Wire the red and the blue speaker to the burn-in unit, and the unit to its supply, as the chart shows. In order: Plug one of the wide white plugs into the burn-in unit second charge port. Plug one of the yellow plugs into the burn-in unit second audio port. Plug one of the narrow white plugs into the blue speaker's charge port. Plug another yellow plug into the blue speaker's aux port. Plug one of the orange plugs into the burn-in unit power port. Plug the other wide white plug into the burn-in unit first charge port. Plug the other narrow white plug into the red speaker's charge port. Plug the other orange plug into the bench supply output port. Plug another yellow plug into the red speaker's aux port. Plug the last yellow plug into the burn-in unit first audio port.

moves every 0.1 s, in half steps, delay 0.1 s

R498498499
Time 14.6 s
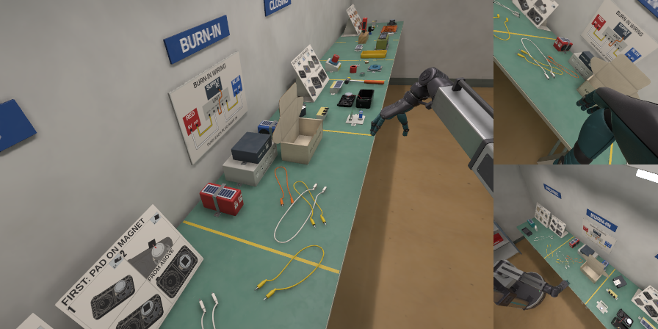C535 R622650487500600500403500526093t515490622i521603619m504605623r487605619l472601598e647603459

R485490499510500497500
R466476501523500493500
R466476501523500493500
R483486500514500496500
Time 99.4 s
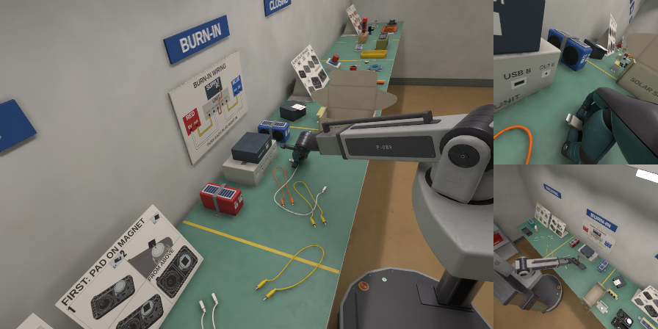C535 R531696518476597506523500597009t518528604i518568605m506536587r492531578l482532570e554639469

Rt500501500i500499500
Rt499505500i500496500
hold
Rt500504500i501496500
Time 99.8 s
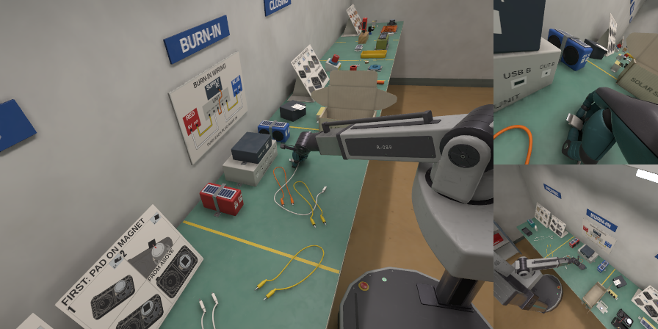C535 R531697519477597506523500597006t517530604i518566604m506536587r491531578l482532570e554639469

Ri500496500
Ri500496500
Rt500502500i500496499
Rt500500499i500498499m500500499r501500499
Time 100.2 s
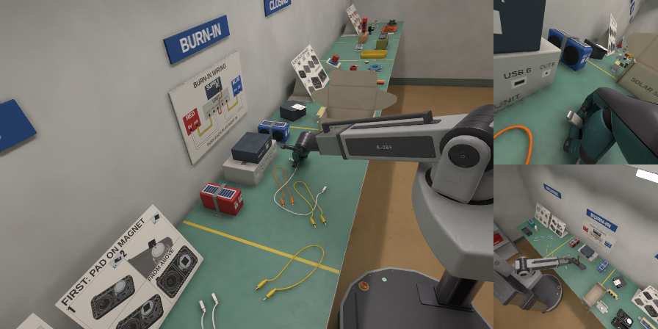C535 R531696519477597506523500597002t518533604i518562605m506536587r491531578l482532570e554639470

Rt500503498i501495497m500499497r501499497l501500498
Rt501506497i502493496m500498496r501499496l502499496
Ri501493497m500498496r500499496
Rm500498496r500499496l502499496
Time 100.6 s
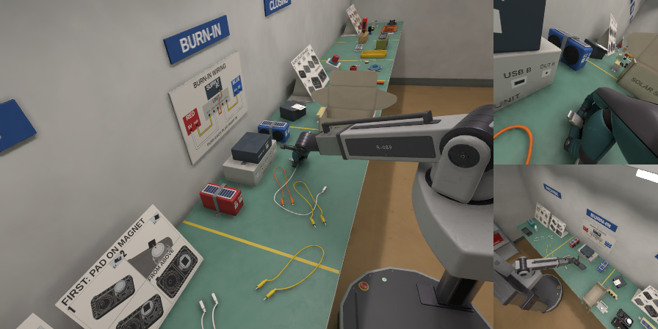C535 R531697519477597506523500597000t518534603i519560604m506535584r492530575l483531567e554639470

Rt500506498m500498496r500499496l501499496
Ri501493497m500499496r500499496l501499496
Rm500499496r500499496l501500496
Rm500499496r500499496l501500497
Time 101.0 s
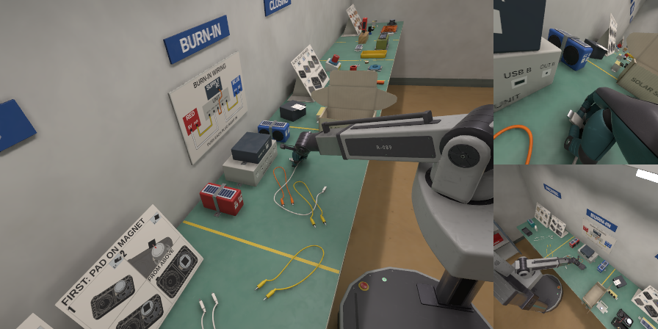C535 R531697519476597506523500597000t518534604i519561604m506533578r492529571l484530562e554639470

R500500500500502500500m500499496r500499496l501500498
R501496504499504502500t500506497m500499496r500499496l500500498
R503492510499508502500
R508494520500514500500m500500497r500500497l500501499
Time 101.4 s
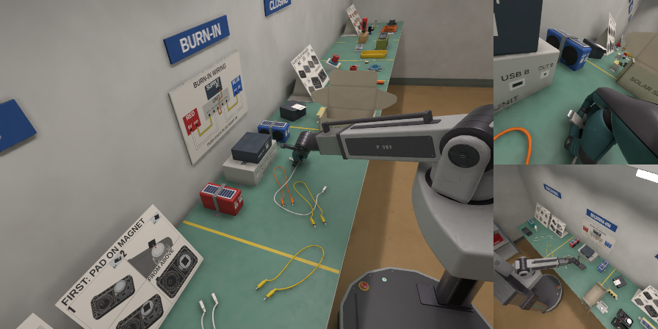C535 R532696520476597506526500597000t518535604i518561605m507532574r492528567l483530558e554638470

R514498528500522500500
R516500535500528500500
R516500539500532500500m500501498r499500497l500501499
R517500542501534498500
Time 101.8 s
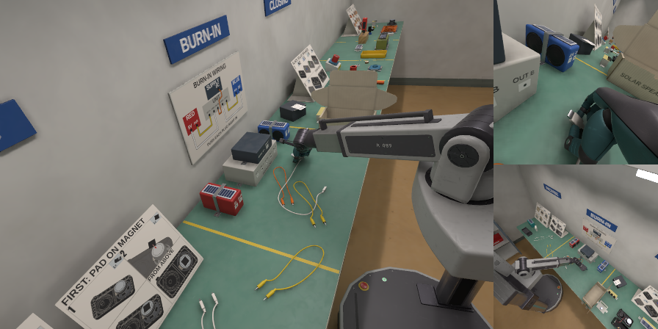C535 R536695527477597511545501590000t518535604i518561605m507532571r492528565l483531557e551638476

R517500542501534498500
R516500539500532500500
R514502534500528500500
R511506525501520498500
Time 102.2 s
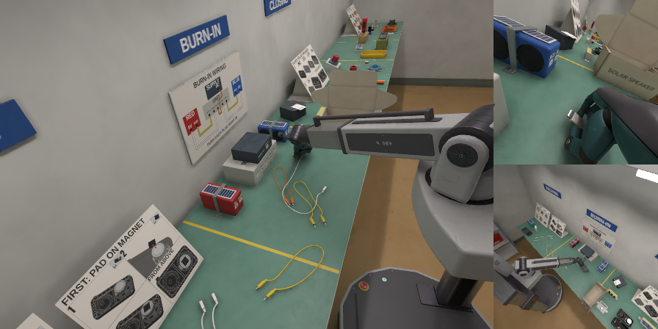C535 R539695535480597516564501577000t518535604i518561605m507533570r492528564l483531556e548639485

R506508515501512498500t500504498i501494497r500501499
R502506507t500501499i500498499r500500499
R499502502500502500500t500499500i500501500r500499500
Rr500499500
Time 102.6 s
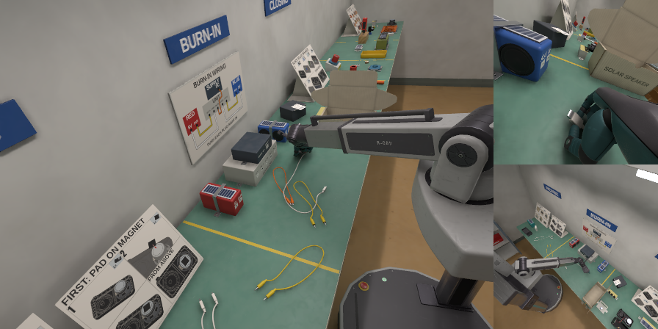C535 R541696537482597517569500573000t518534604i518562605m507533570r492528564l483531556e546640487

Rt500499500i500501500
Rt500499500
Rt500497500i500503501m500500501r500501500l500500501
Rt499493501i499507501m500500503r500501505l500499504
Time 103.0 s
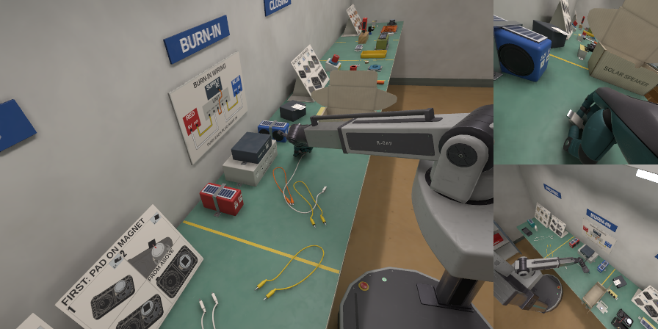C535 R541696537482597517569500573001t518532604i518563605m507533570r492528564l483531556e546640487

Rt499493500i498508501m500502511l500500508
Rt500497500i499507501m500502511r499502509l500500506
R499498502i499505500m500500507l500501508
R499486502t500501500m500501505r500502506l500501505
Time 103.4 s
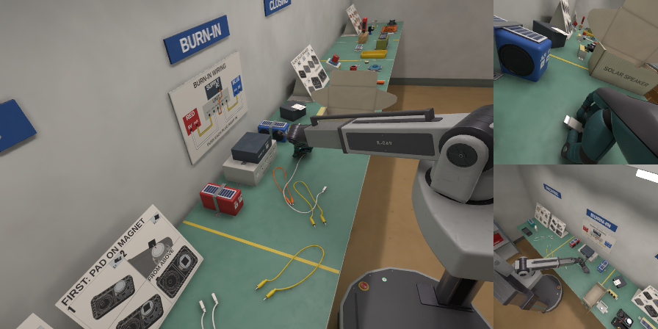C535 R541696537482597517569500573011t518527604i517570605m507534581r491530573l482531564e546640487

R500472500i499500500l500502504
R504468493503500503500i500497500m500501503r500501503l500501502
R511474487508500509500m500501503l500500504
R517482481513500513500l500500503
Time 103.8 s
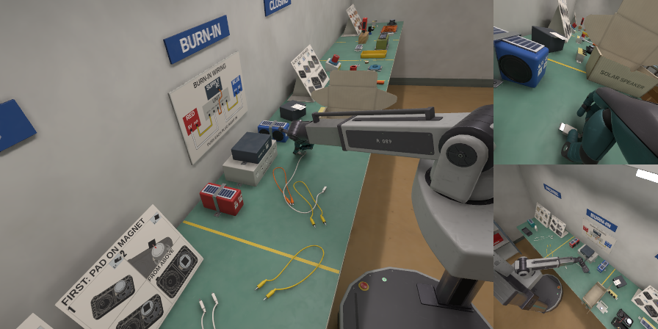C535 R542690536479596520569500573010t517527604i517569605m507535585r491531578l482532569e549635484

R523488476516500516500i500499500m499501502
R522492478516500516500
R519494481514500515500m500501501
R513496486509500511500
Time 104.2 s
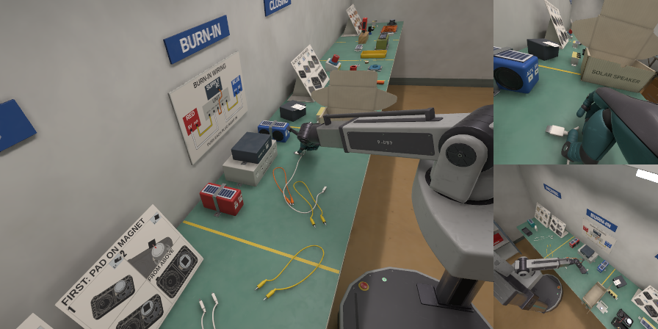C535 R546688533469591529569500573010t517527604i517569605m506536586r491531579l482532570e556635477

R510496491506500506500
hold
R500500500502500501500
hold
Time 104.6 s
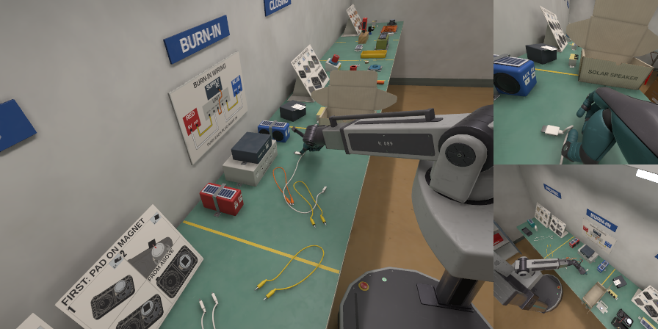C535 R548687531465588532568500573010t517527604i517568605m507536587r491531579l482532570e561636473

hold
R480510508500490500500
R464520517500480500500
R461530521500476500500
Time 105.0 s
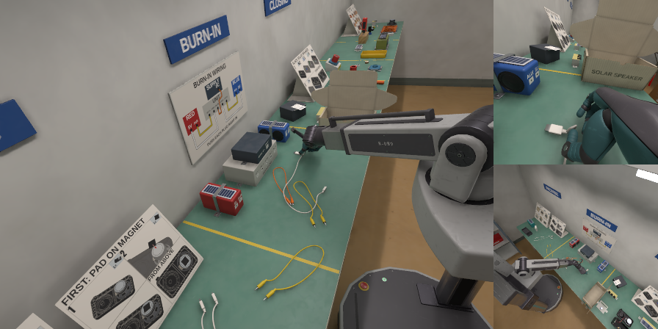C535 R545689532463588531565500576010t517527604i517568605m507536587r491531579l482532570e561637473

R466532518500474500500
R475530512500482500500
R485526507500490500500
R492516504
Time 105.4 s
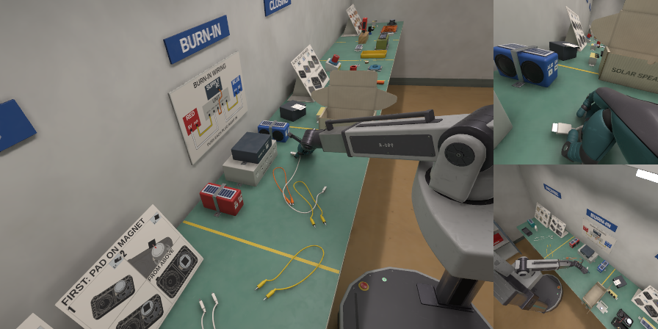C535 R538696535459588525552500585010t517527603i517568605m507536587r491531579l482532570e559643478

R497508501
R497506501
Rm499500500
hold
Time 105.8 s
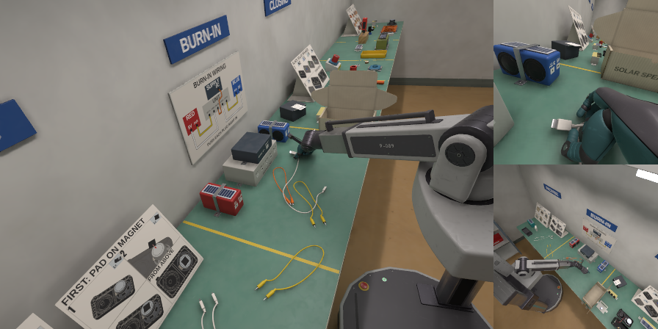C535 R538696535459588525552500586010t518528603i517568605m507536587r491531579l482532570e559644478

R497502501t499500502
R497490501m500501501
R497476501501500498500t499499503
R500472500499496496500t500500501
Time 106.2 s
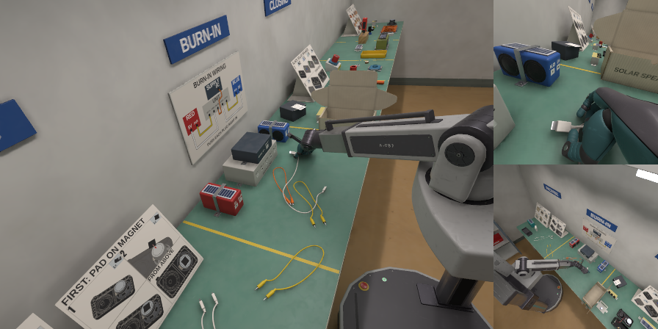C535 R538694536459588525552500586010t517527605i517568605m506537587r491531579l482532570e559641478

R503474499497494490500t500500499
R503480497493490485500
R503484497490486480500
R505484498490484480500
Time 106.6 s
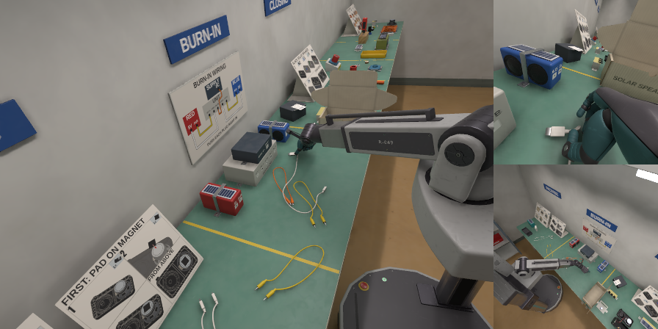C535 R539689535467593517545499589010t517527604i517568605m506537587r491531579l482532570e559635480

R505486498492484480500
R503488499493488483500
R501492498494492487500
R501494498496494492500
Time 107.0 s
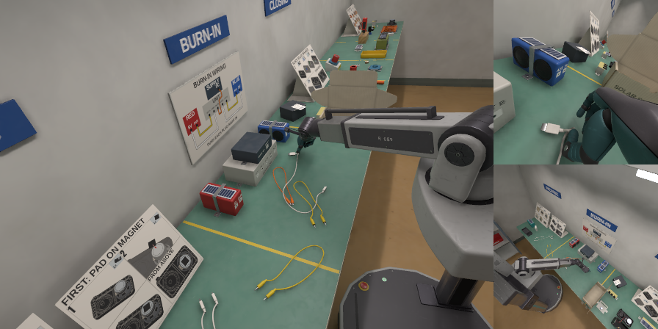C535 R541687534477597510537499593010t517527604i517568605m506537587r491531579l482532570e558631482

R501496498498494493500
R500498500
hold
hold
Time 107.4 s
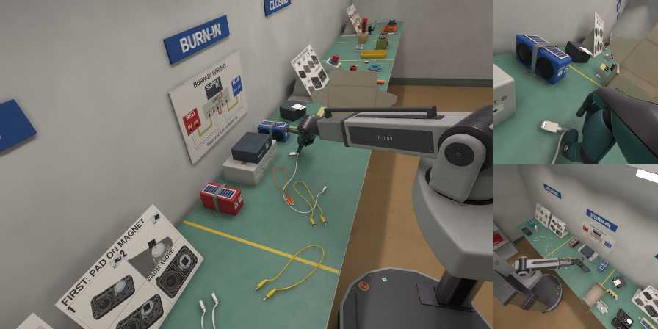C535 R541686534480598508534499594010t517527604i517568605m506537587r491531579l482532570e558631482

hold
R491502501500496500500
R485506501503490499500
R476508502504482499500
R472510503506478500500
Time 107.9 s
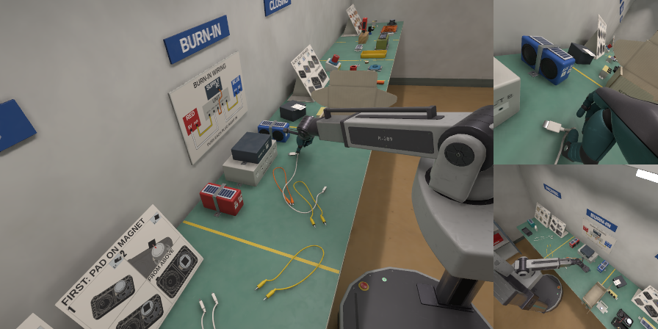C535 R538687534480598508527498596010t517527604i517568605m506537587r491531579l482532570e557632482

R469512504507478498500
R470514502507478498500
R476514502504482499500
R487516502502490501500
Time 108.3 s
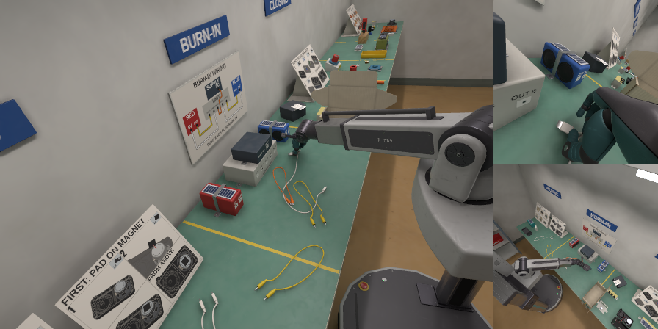C535 R533690535480597509512493599010t517527604i517568605m506537587r491531579l482532570e556635482

R496520501502496501500
R500522500
R501522498
R500520500
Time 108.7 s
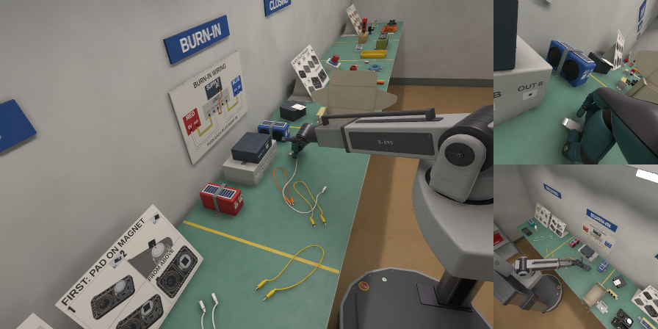C535 R533694535479597510510492599010t517527604i517568605m506537587r491531579l482532570e556639483

R500512500
R500506500
hold
hold
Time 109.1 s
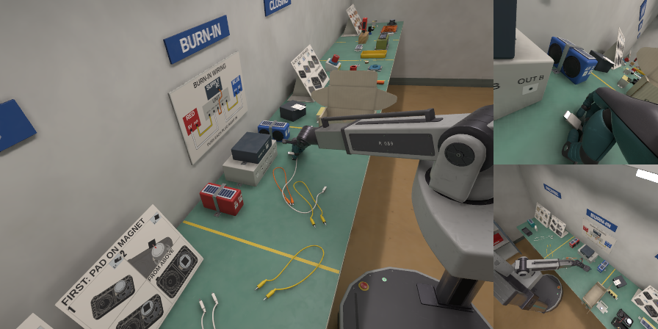C535 R533696535479597510510492599010t517527604i517568605m506537587r491531579l482532570e556641483

Rt501500500
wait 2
R498502499t500501501i500498500
Rt500505500i501495499
hold
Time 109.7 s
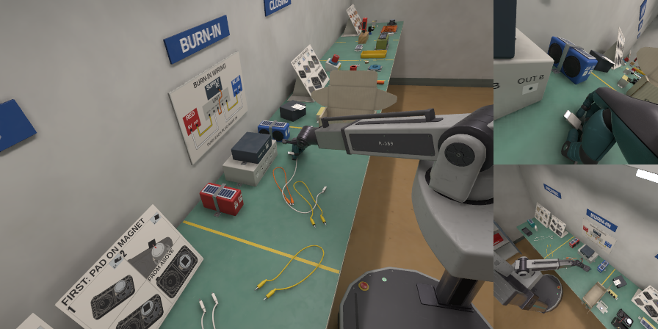C535 R533696535479597510510492599009t518528604i517568605m506537587r491531579l482532570e556641483

Ri501495499
Ri501495499
hold
Ri499500500m500499500
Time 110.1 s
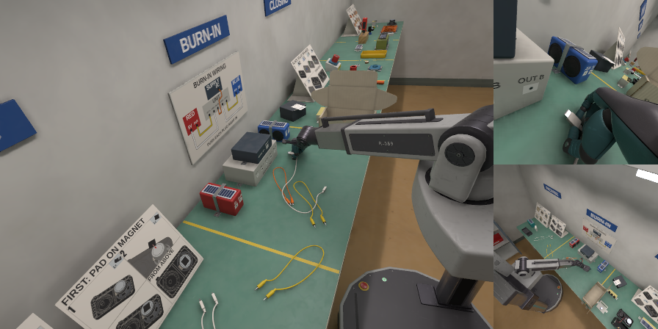C535 R533696535479597510510492599003t518532604i519562604m506537587r491531579l482532570e556641483

Rt500501499i500497499m500499499r500500498
R499502502t500504498i501494497m500498496r500499496l501499497
Rt500505498i501493497l502499496
R498502499t500505498m500498496r500499496
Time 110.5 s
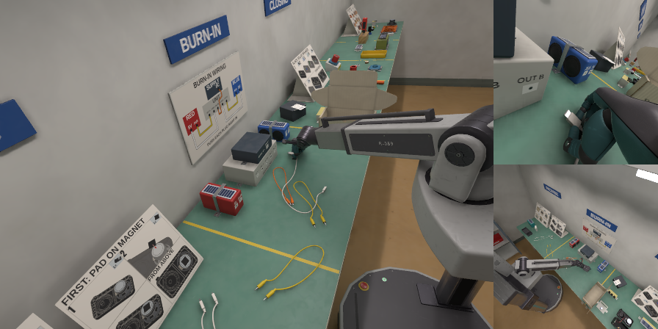C535 R533696535479597510510492599000t518533603i519560604m506535585r491531577l482532568e556641483

Ri501494497m501498496r500499496l502499496
R498504499m501498496r500499496l501499496
Rt500504498m500499496r500499496l501499496
Rm500499496r500499496l501499496
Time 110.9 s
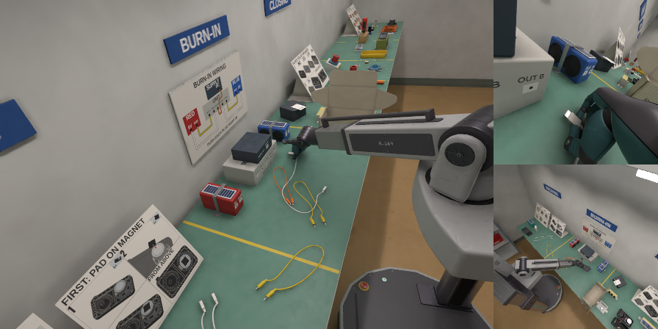C535 R533697535479597510510492599000t518534603i518561604m507533580r492530573l484530563e556641483

R497502501m500499496r500499496
Rm500499496r500499496l500500498
Rm500499496r500499496
hold
Rm500500497r500500496l500501499
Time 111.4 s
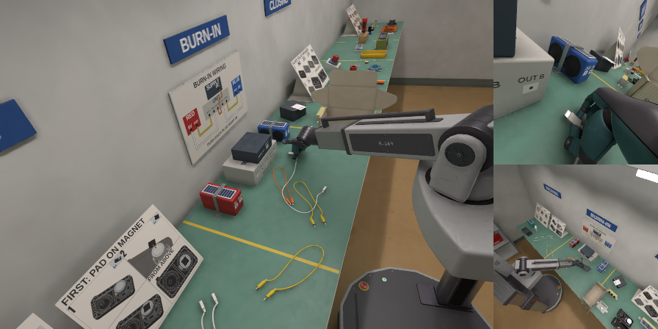C535 R533696535479597510510492599000t518534603i518561604m507532573r492528567l483530558e556641483

hold
hold
R499504502500498506500m500501498r500500497l501501499
R499504502499498515500
R499504502500500519500
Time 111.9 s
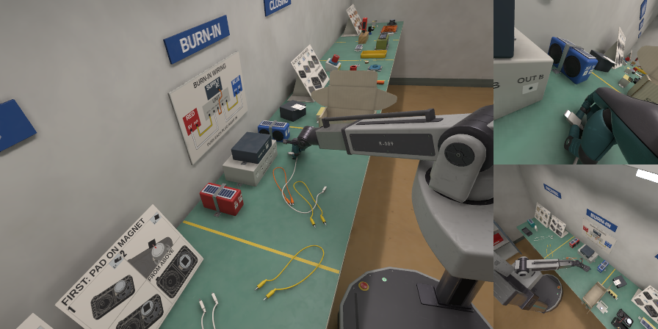C535 R533697535474596509509493599000t518534603i518561604m507533571r492528564l483531556e558642483

R499502502499500521500
R497502501499498523500
R497502501499498523500
R499502502500498519500
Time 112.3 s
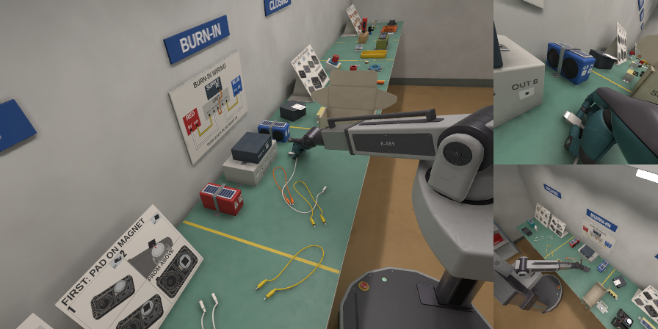C535 R532696535459591508510496599000t518535603i518561604m507533570r492528564l483531556e564644483

R499504502500500517500
R498502499499500515500
R498502499499500510500
R497502501500500506500
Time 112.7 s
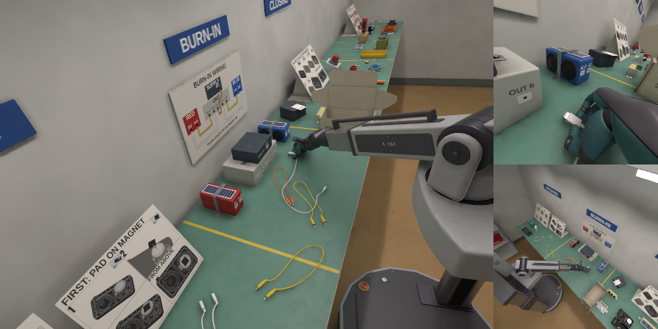C535 R532696535451587508510497599000t518535603i518561604m507533570r492528564l483531556e567645483

hold
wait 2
Rt500504498r500501499l500500501
Rt500502499i501495498m500500503r500501502l501500503
Rt499499500i500500499m500501506r499502509l500500505
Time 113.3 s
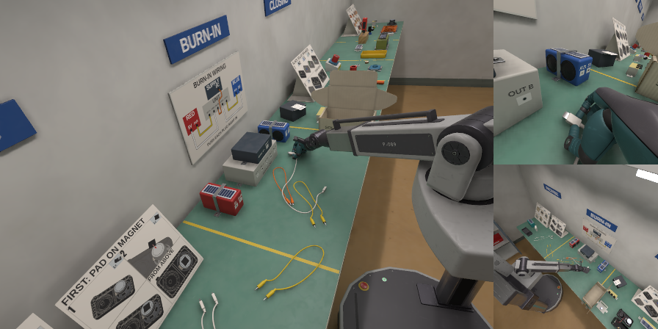C535 R532696535449586508510497599000t518535603i518561604m507533570r492529564l483531556e568646483

Rt499496501i499504500m499503514r499501508l499501512
Rl500500508
Rt500496501i500503500r500501507l500500504
Rm500501505r499501507l500501502
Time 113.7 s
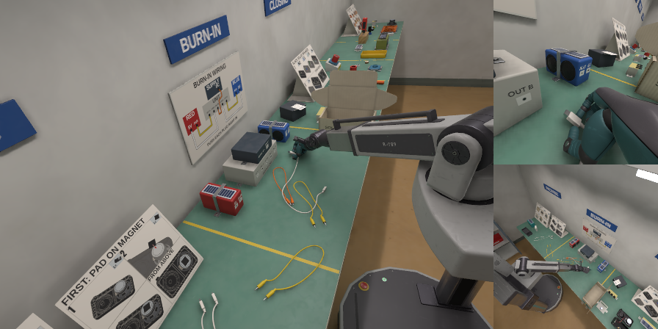C535 R532696535449586508510497599004t518531604i518565605m506535583r492530573l482531565e568646483

Rm500502504r499502507l500501502
Ri500499500m500502504r499503507l500501505
Rt499499500m500502503r500503506
Rt499500500r500503504
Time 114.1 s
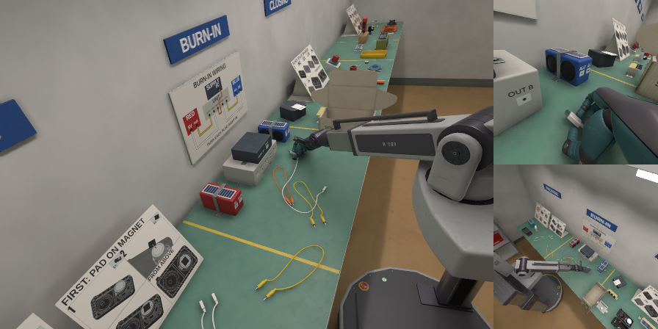C535 R532696535449586508510497599007t518530604i518565605m506537587r491532580l482532570e568645483

Rt500501500
Rt500501500m500500501r500501500
Rr500500499
Rm500499500r500499498
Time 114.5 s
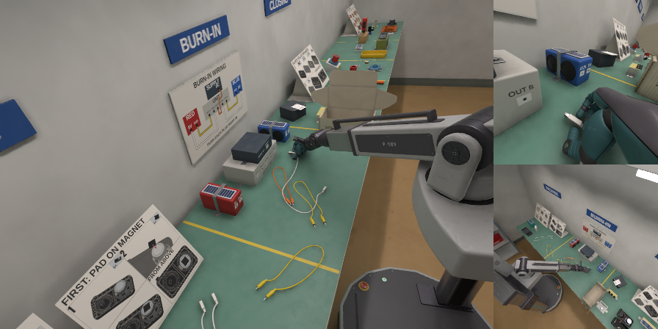C535 R532696535449586508510497599006t518530604i518565605m506537588r491534581l482532571e568646483

hold
R498496499m500499499r501498498
R498480499t499501500
R504466499499502502500r501498498
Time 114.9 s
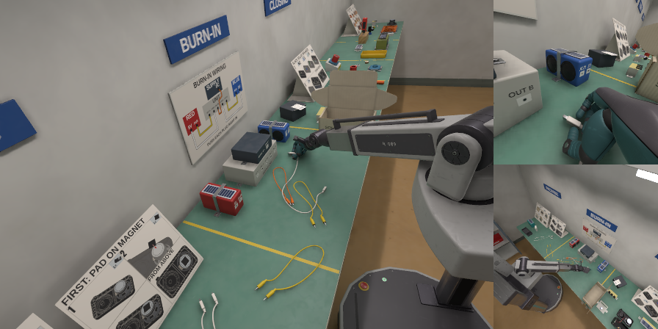C535 R532695535449586508510497599005t518530604i518565605m506536588r491532580l482532571e568644483

R515464499496504505500m500500499r500499498
R527468496494508506500
R535472495490510509500t501500500
R538476494490510509500
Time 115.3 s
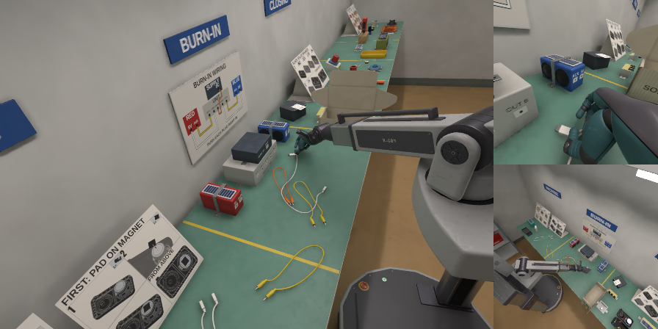C535 R537687534445583507515502599004t517531604i518565605m506536587r492531579l482532571e573637482

R531484496491510508500
R520490498494506506500
R507496498
R500498500
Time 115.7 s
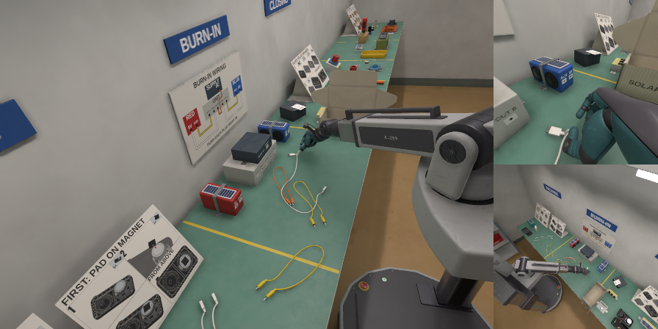C535 R542685533441581505519508598005t518531604i518565605m506536587r492531579l482532570e577635481

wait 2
Rt500499501i500501502
Rt500494506i498509509
Rt502480515i497522515
Rt499469516i497529512
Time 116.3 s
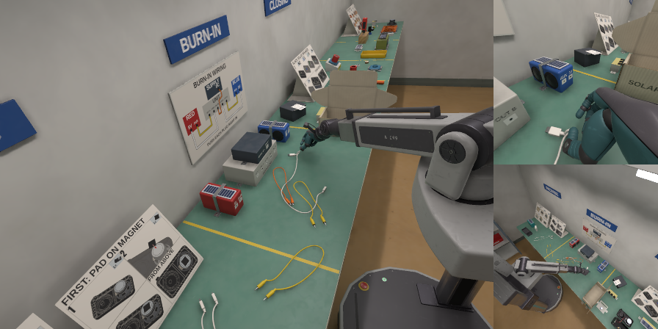C535 R542684533441581505519507598011t518528608i517570611m506536587r492531579l482532570e578635481

Rt498469511i499529504
Rt498478504
Rt500488500
Rt500495500
